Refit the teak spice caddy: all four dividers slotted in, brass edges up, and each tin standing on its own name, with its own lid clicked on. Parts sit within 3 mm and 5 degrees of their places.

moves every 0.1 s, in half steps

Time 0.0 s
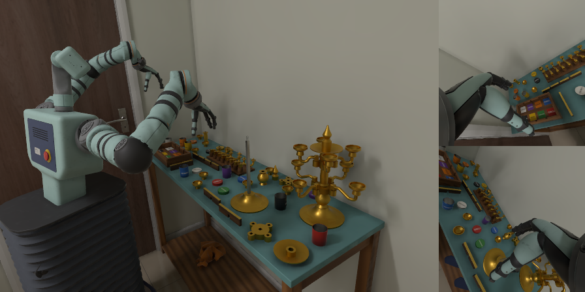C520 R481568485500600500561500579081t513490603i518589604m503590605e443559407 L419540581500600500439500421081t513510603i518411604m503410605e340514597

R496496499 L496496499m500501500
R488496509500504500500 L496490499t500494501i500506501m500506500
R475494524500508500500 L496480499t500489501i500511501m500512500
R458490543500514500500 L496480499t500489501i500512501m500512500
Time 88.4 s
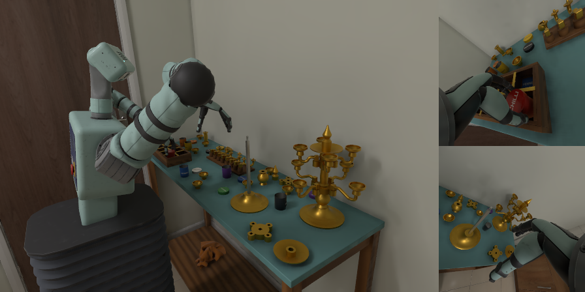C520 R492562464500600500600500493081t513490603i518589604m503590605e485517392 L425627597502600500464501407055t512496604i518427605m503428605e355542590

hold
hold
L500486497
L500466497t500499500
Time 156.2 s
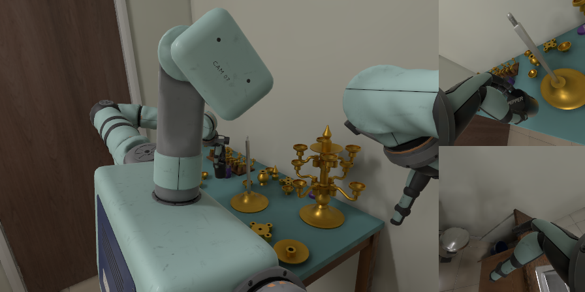C520 R573562332500600500600500494081t513490603i518589604m503590605e567517261 L494600483500600501470501405042t513490605i519435606m503436606e414542445

B500503500
B501509500
B502516500
B502523500
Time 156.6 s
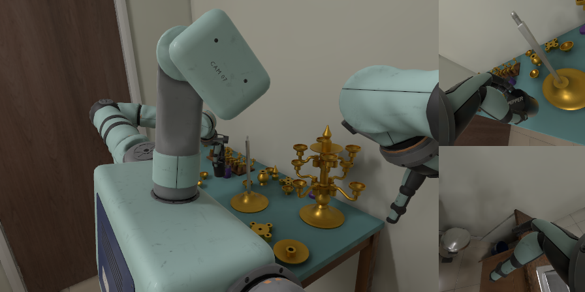C520 R572562334500600500600500494081t513490603i518589604m503590605e566517264 L493599486500600501470501405042t513490605i519435606m503436606e413542449

L495502506498500499500 B503529499
B504535499
B504541500
B505547500
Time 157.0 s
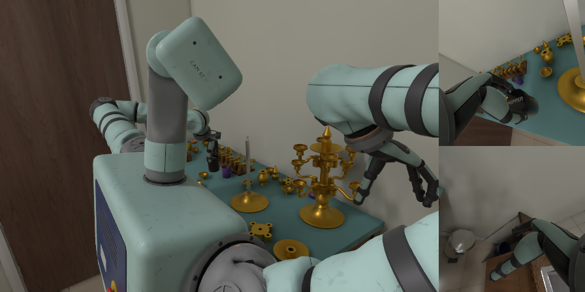C520 R566562346500600500600500494081t513490603i518589604m503590605e559517278 L487600498500600501469501405042t513490605i519435606m503436606e406542463

B506551499
B506556499
B506560500
B506563500
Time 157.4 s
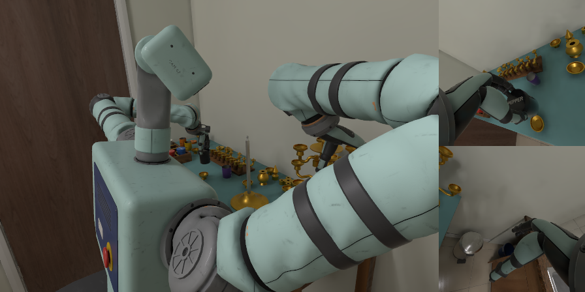C520 R555562370500600500600500494081t513490603i518589604m503590605e548517300 L476600522500600501469501405042t513490605i519435606m503436606e396542485

B507566499
B507569499
B507570499
Lt503476495m500509497 B507571499
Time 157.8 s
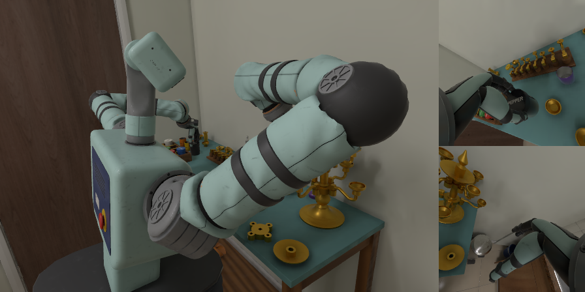C520 R541562398500600500600500493081t513490603i518589604m503590605e535517326 L463600549500600500469500405042t513490605i519435606m503436606e383542512

B508572499
B508571500
B507570500
B507569499
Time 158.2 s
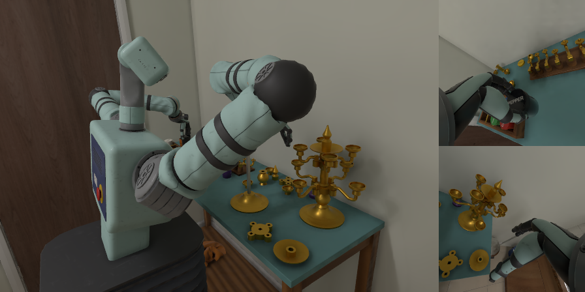C520 R528562426500600500600500493081t513490603i518589604m503590605e522517355 L450600578500600500469500405042t514490605i519435606m503436605e370542541

B507567499
Lt500477496 B506563499
B506560499
B506557500
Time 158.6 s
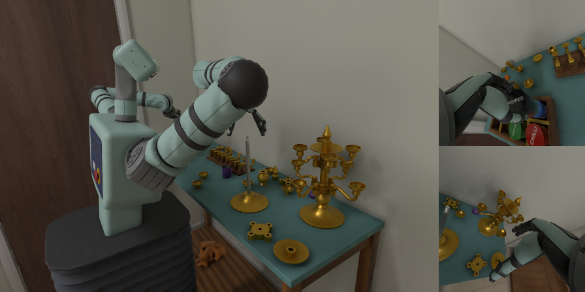C520 R515562452501600500600499493081t513490603i518589604m503590605e509517380 L438600604500600500469500405042t514490605i519435606m503436605e358542566

B506553500
B505547499
B504541499
B504536500
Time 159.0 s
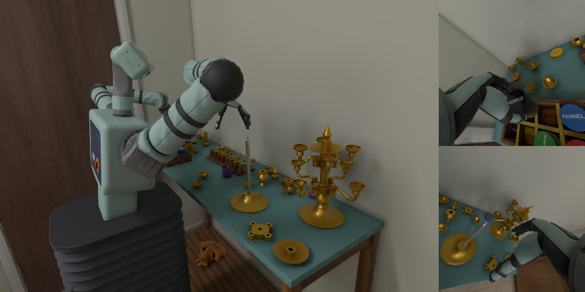C520 R506562471501600499600499493081t513490603i518589604m503590605e500517399 L429601623500600500468500405042t514490605i519435606m503436605e349542586

B503530500
B502524500
B502518500
B501511500
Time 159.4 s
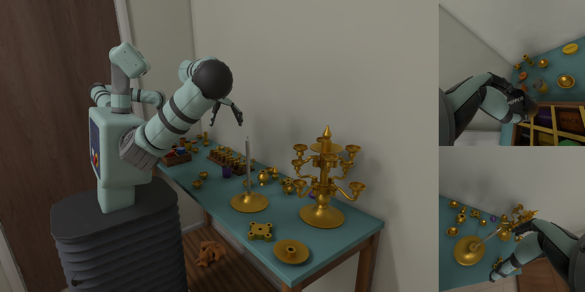C520 R501562481501600499600499493081t513490603i518589604m503590605e495517409 L424600633500600500468500405042t514490605i519435606m503436605e345542596

hold
hold
hold
hold
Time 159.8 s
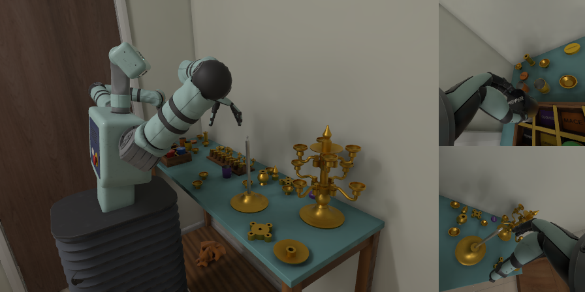C520 R501562481500600500600500493081t513490603i518589604m503590605e495517410 L424600633500600501468501405042t514490605i519435606m503436605e344542597

hold
hold
hold
hold
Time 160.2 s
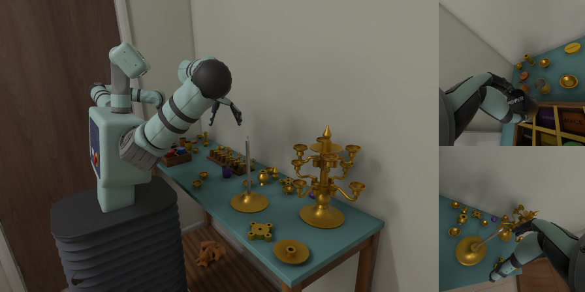C520 R501562482500600500600499493081t513490603i518589604m503590605e495517410 L424600634500600500468500405042t514490605i519435606m503436605e344542597

hold
L480506500500494500500
L455520506500488500500
L432534511500484500500
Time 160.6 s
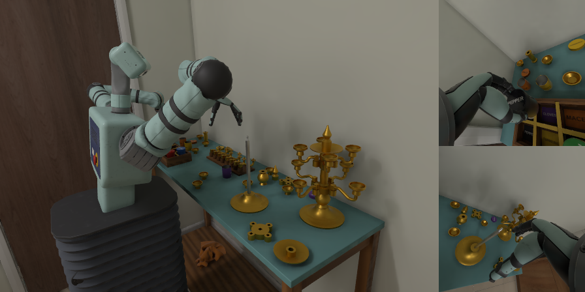C520 R501562481500600500600500493081t513490603i518589604m503590605e495517410 L421602634500600500471500404042t514490605i519435606m503436605e341542595

L418542513500480500500
L417544510500478500500
L428544509500480500500t500476495i498515497m501508498
L458538506500488500500e490506493
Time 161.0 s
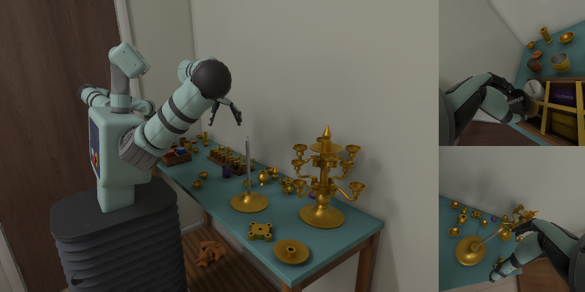C520 R501562481501600500600499493081t513490603i518589604m503590605e495517410 L402613637500600500488500401042t514490605i518435605m503436605e334542588

L483530502
L496516499
hold
L500496497502500501500
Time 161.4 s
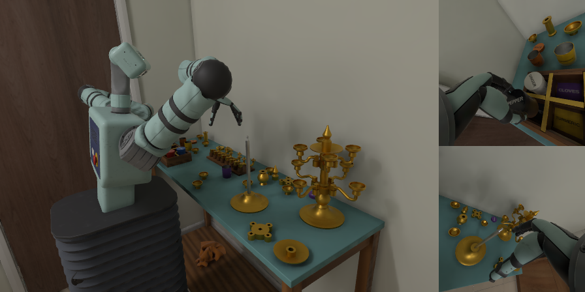C520 R501562482500600500600500493081t513490603i518589604m503590605e495517410 L400618638500600500489500401042t513490605i517435605m503436605e334543589

hold
hold
hold
L499510494
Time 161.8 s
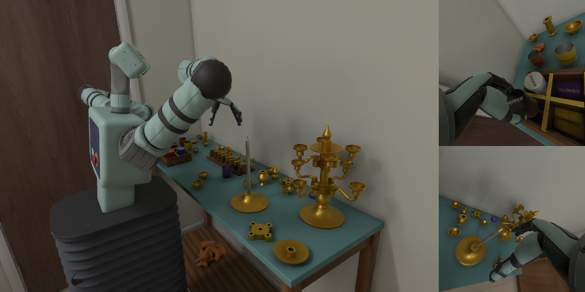C520 R501562481500600500600499493081t513490603i518589604m503590605e495517410 L400618638500600500489500401042t513490604i517435605m503436605e334543589

L500524493
L499532494
L498532496
L498524499
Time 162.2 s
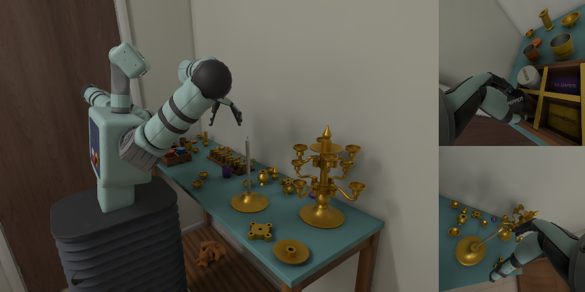C520 R501562482500600500600500493081t513490603i518589604m503590605e495517410 L400626637500600500489500401042t513490604i517435605m503436605e337543592

L498514499
hold
L498498496
hold
hold
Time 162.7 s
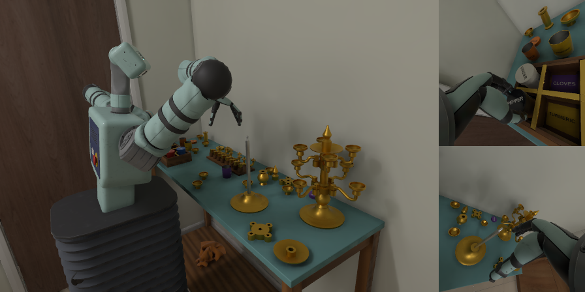C520 R501562481500600500600500493081t513490603i518589604m503590605e495517410 L400627637500600500489500401042t513490604i517435605m503436605e338543593

hold
Lt500488499i500508499m500504499
Lt500499500i500500501m500501500
Lt500501500i500499500m500499500
Lt500501500i500499500m500498500
Lt500502500i500498499m500498500
Lt500502500i500497500m500497500
Lt500507500i500491500m500491500
Lt500505500
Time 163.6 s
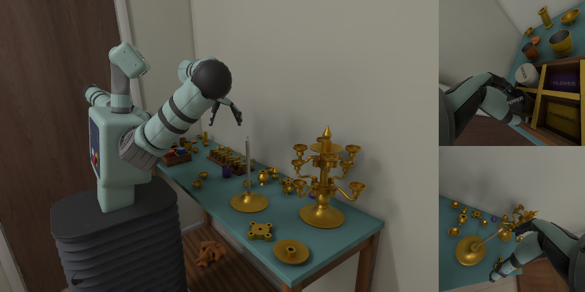C520 R501562482500600500600500493081t513490603i518589604m503590605e495517410 L400627637500600500489500401052t513494605i518429606m503431606e338543593

Lt500503500i500495500
hold
L500486497
L500466497t500499500
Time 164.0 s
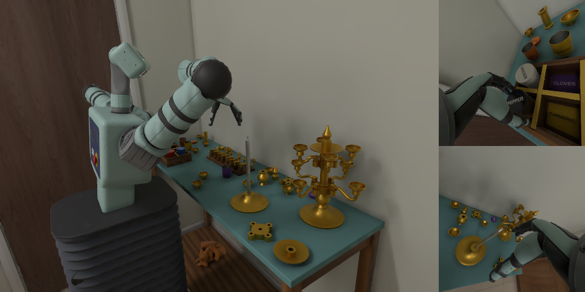C520 R501562482500600500600500493081t513490603i518589604m503590605e495517410 L400627637500600500489500401060t513498605i518424606m503425605e338543592

L511448508
L534440528
L554456548
L570488563
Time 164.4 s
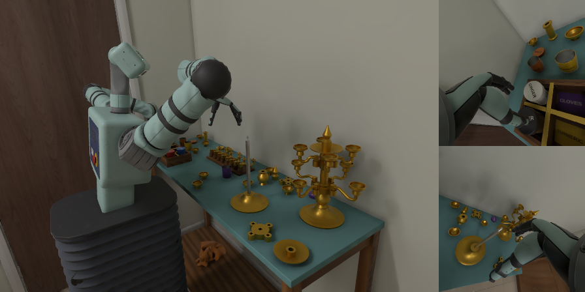C520 R501562481501600500600499493081t513490603i518589604m503590605e495517410 L407616643500600500489500401060t513497605i518424606m503425605e341542594

L580510570
L582518571
L580518570501498498500
L577516570e607510540
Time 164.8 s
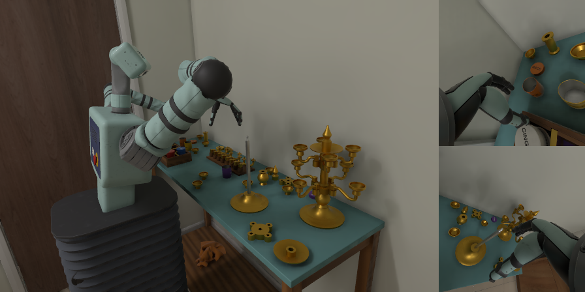C520 R501562482500600500600499493081t513490603i518589604m503590605e495517410 L425620660500600499490499400060t513497605i518424606m503425605e361543607

L577516570
L580516570
L572528564
L559542554
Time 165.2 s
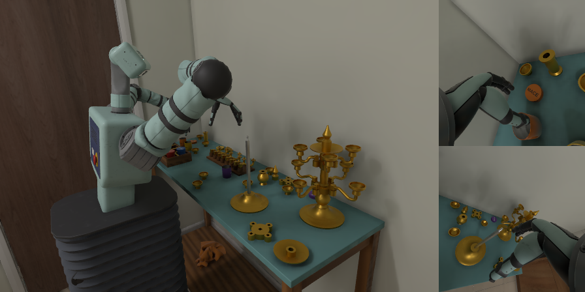C520 R501562481501600500600499493081t513490603i518589604m503590605e495517410 L442626675500600499490499400060t513497605i518424606m503425605e384548612

L538548536
L516540515503500500500
L503526502
L498510499
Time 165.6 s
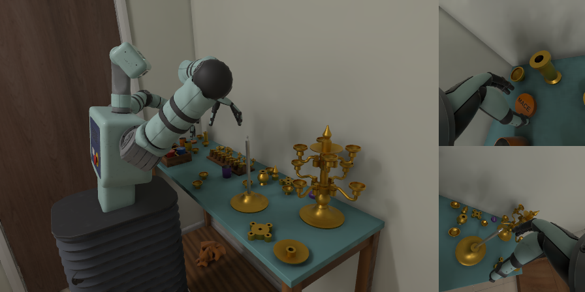C520 R501562482500600500600499493081t513490603i518589604m503590605e495517410 L447635680500600499490499400060t513497605i518424606m503425605e394556613

hold
hold
hold
hold
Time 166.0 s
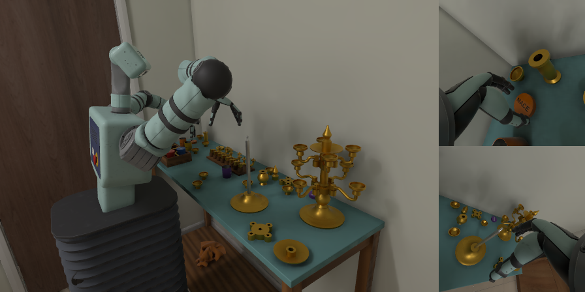C520 R501562481500600500600500493081t513490603i518589604m503590605e495517410 L447635680500600500490500400060t513497605i518424606m503425605e395557613

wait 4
L498496496
hold
hold
hold
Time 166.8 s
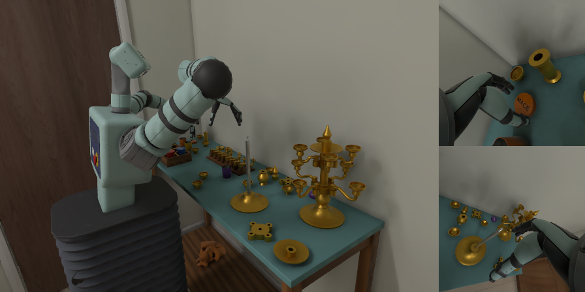C520 R501562481500600500600500493081t513490603i518589604m503590605e495517410 L447635680500600500490500400060t513497605i518424606m503425605e394556613

L500510497
L500524497
L500526497
L501522496
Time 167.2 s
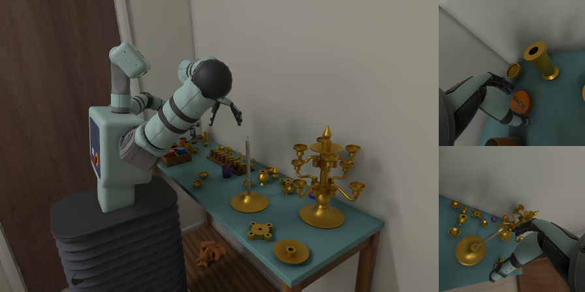C520 R501562481500600500600500493081t513490603i518589604m503590605e495517410 L447639680500600500490500400060t513497605i518424606m503425605e396559613

L500512497503498500500
L498502499
L498498496500500500500
hold
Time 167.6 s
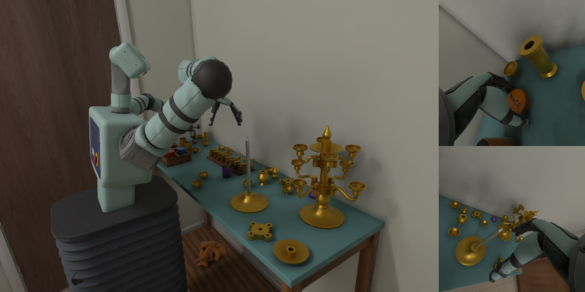C520 R501562481500600500600500493081t513490603i518589604m503590605e495517410 L447642680500600500491500400060t513497605i518424606m503425605e397561613

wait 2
Lt500495500i500503500m500505500
hold
Li500503500
Lt500496500i500503500m500505500
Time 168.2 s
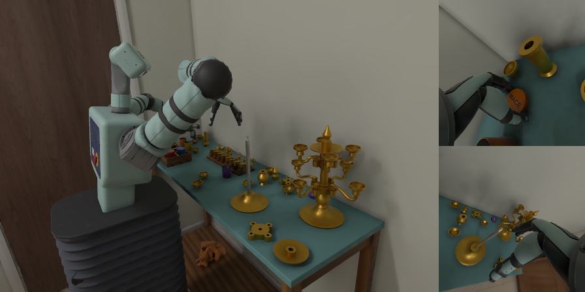C520 R501562481500600500600500493081t513490603i518589604m503590605e495517410 L447642680500600500491500400052t513492605i518427606m503429605e397561613

Lt500496500i500503500m500505500
Lt500496500i500503500m500505500
Lt500496500i500504500m500505500
Lt500501500i500504500m501500500
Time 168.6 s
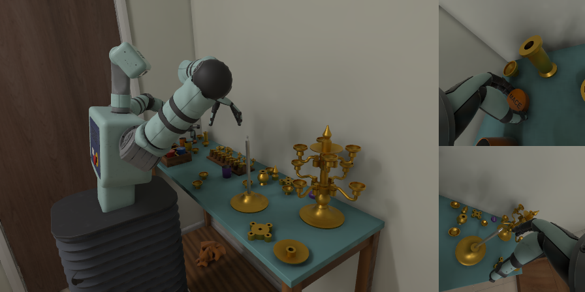C520 R501562481500600500600500493081t513490603i518589604m503590605e495517410 L447642680500600500491500400046t513490605i518431606m503433606e397561613

Li500504500
Lt500496499i500502499m500502499
Lt501486499i500506499m500505499
Lt501477496i500511498m500508498
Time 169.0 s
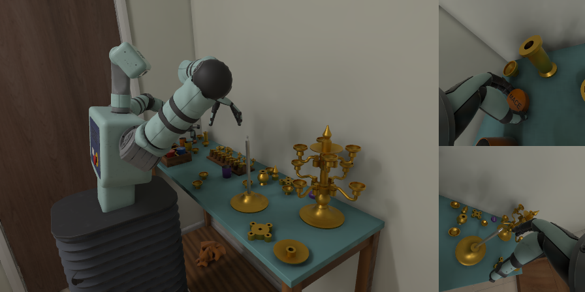C520 R501562482500600500600500493081t513490603i518589604m503590605e495517410 L447642680500600500491500400044t513489604i518433605m503433605e397561613

L500486497t501477496i500513498m500508498
L500470497t501477496i499514498m500510498e498484499
L490450493497504500500i499515498e483468500
L478432483494512501500e457456500
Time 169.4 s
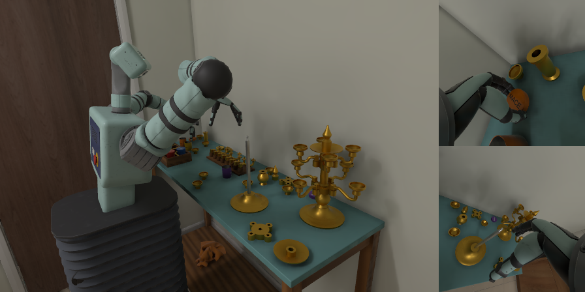C520 R501562482500600500600500493081t513490603i518589604m503590605e495517410 L446635679500600499489499401042t513488605i518433605m503434605e394556613

L466430475489520502500t502478495
L457440470485524504500
L456454469485524504500
L457466470485524504500
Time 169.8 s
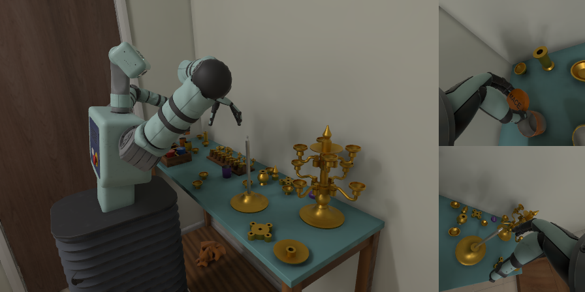C520 R501562481500600500600499493081t513490603i518589604m503590605e495517410 L437624673497599490472489405042t513488604i518433605m503434605e380548612

L468484476488520503500
L484506485493510502500
L493514492
hold
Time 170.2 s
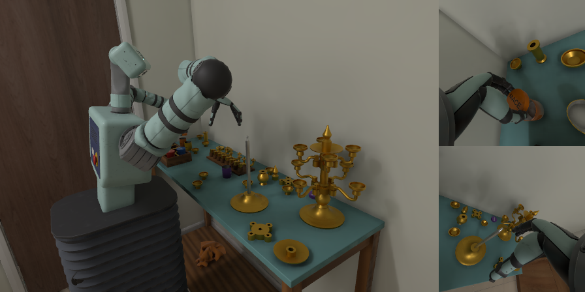C520 R501562482500600500600500493081t513490603i518589604m503590605e495517410 L434625671494599486466485407042t513488604i518433605m503434605e376548611

hold
hold
hold
L498496499
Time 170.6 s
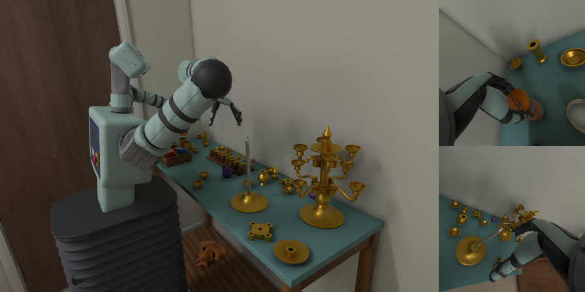C520 R501562481500600500600499493081t513490603i518589604m503590605e495517410 L434625671494599486466485407042t513488604i518433605m503434605e375548611

hold
hold
hold
L497504490500502500500
L495510486
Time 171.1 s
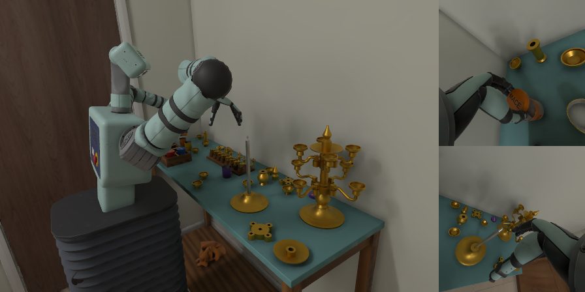C520 R501562482500600500600500493081t513490603i518589604m503590605e495517410 L433626670494599485465484408042t513488604i518433605m503434605e375548611

L494510485
L495508486
L497506488
L497506488
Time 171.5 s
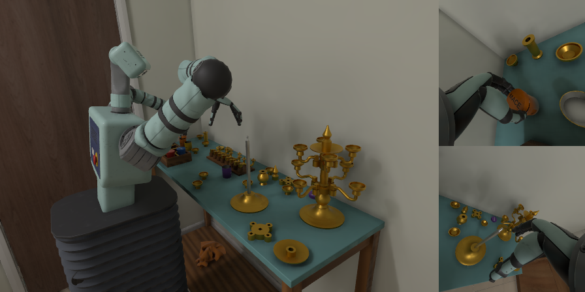C520 R501562482500600500600499493081t513490603i518589604m503590605e495517410 L432629668494599486465484408042t513488604i518433605m503434605e374548611

L494508491511500496500
L496508492520500493500
L498512493519500492500
L499518494515500494500
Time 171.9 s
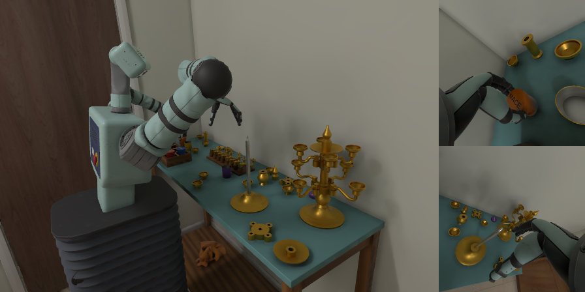C520 R501562481500600500600500493081t513490603i518589604m503590605e495517410 L432631667499600496465496407042t513488604i518433605m503434605e371548611

L501514496
hold
hold
L500502497
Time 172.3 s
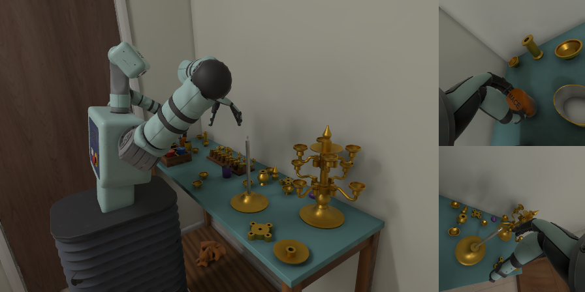C520 R501562481500600500600500493081t513490603i518589604m503590605e495517410 L432632667500600500465500406042t513488604i518433605m503435605e371549611

L498494496500500500500
L499478494
L499458492
L497436470
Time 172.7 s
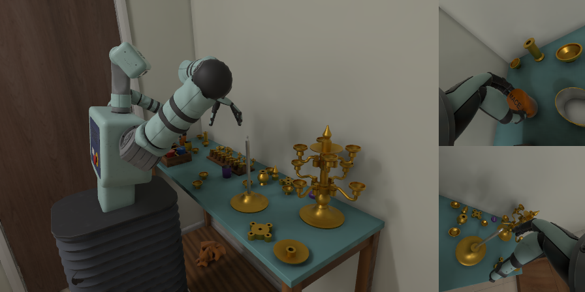C520 R501562482500600499600500493081t513490603i518589604m503590605e495517410 L432628666500600500465500406042t513488604i518433605m503434605e369547610

L497426448
L496438425500502500500
L496458409
L496476402
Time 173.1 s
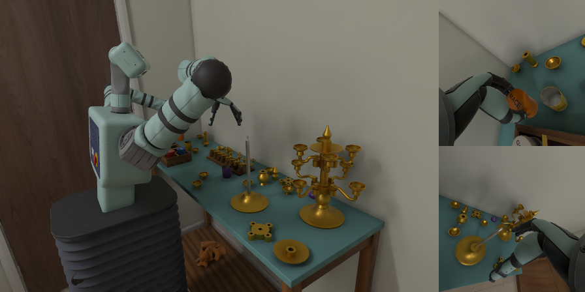C520 R501562481500600500600500493081t513490603i518589604m503590605e495517410 L431616651501600501464501407042t513488604i518433605m503434605e358542605

L497486398
L495490396
L494492398
L495496404
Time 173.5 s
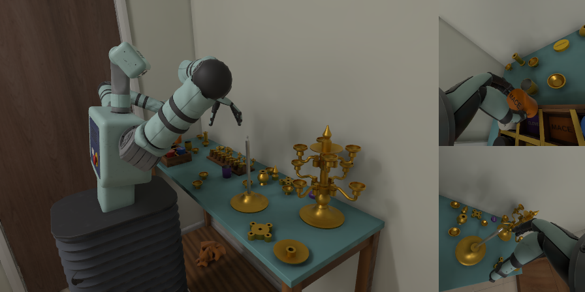C520 R501562481500600500600500493081t513490603i518589604m503590605e495517410 L431614630501600501464501407042t513488604i518433605m503434605e353541602

L495502416
L498514446
L498522476
L499516492
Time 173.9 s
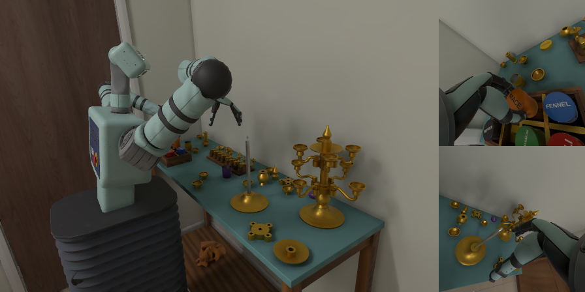C520 R501562481500600500600500493081t513490603i518589604m503590605e495517410 L430617618500600501464501407042t513488604i518433605m503434605e354542603

L500504497
hold
hold
hold
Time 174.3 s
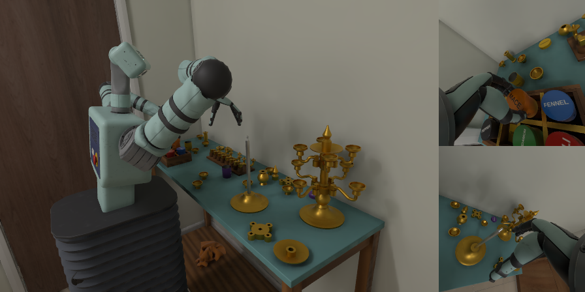C520 R501562481500600500600499493081t513490603i518589604m503590605e495517410 L430618618500600500464500407042t513488604i518433605m503434605e354542603

hold
hold
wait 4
L499512502501500498500
L498526503
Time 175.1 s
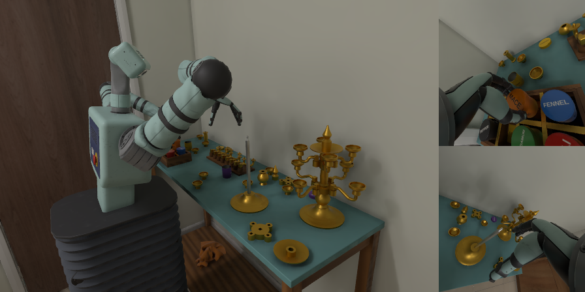C520 R501562481500600500600500493081t513490603i518589604m503590605e495517410 L430620618501600501464501407042t513488604i518433605m503434605e355542603

L497532500501500498500
L498532499
L500524497
L500516497
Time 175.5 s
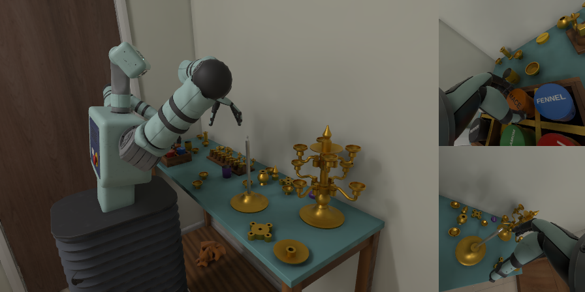C520 R501562482500600500600500493081t513490603i518589604m503590605e495517410 L430627618501600501464501407042t513488604i518433605m503434605e358544605

hold
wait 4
L498500499t501488498i500507499m501504499
Lt500499500i500501500m500501500
Lt500501500i500499500m500499500
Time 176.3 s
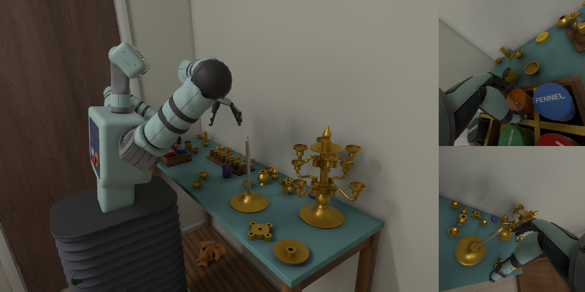C520 R501562481500600500600500493081t513490603i518589604m503590605e495517410 L430627618501600501464502407044t513490604i518433605m503434605e358544606

Lt500501500i500498500m500498500
Lt500501500i500498500m500498500
Lt500502500i500497500m500497500
Lt500508500i500492500m500492500
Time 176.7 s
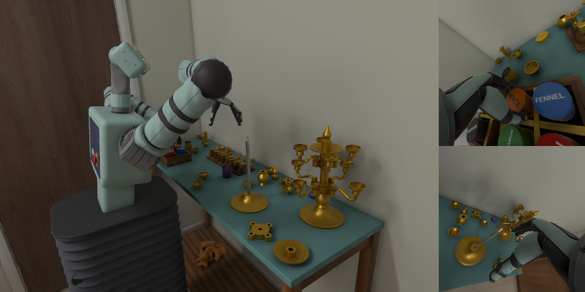C520 R501562481500600500600500493081t513490603i518589604m503590605e495517410 L430628619501600501464501407049t513492604i518430605m503431605e358544606

Lt500507500i500494500
Lt500504500
hold
L500486497
